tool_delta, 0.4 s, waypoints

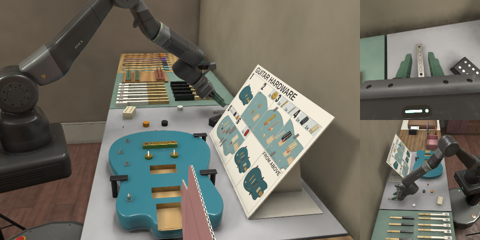R 187 450 1117, 74 67 4, 6 0 -100, 33. Camera 1303, 1 43 90, 100 -2 0

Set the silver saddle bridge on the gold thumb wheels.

R488499527500500500500
